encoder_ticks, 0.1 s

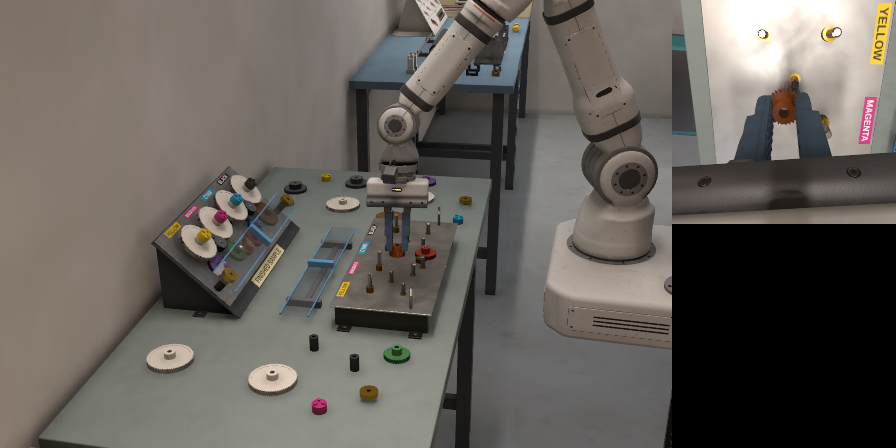R joints -19 17 125 19 38 -95, 442 178 120, -3 20 -98, 99 15 0, 16. Torso joints 503. Base. Camera 105 1619 823, 28 -87 -41, -96 -29 -3
1833,2239,3468,2265,2478,969,16,503,0,0,2048

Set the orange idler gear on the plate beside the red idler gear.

1882,2208,3539,2275,2456,883,0,503,0,0,2048
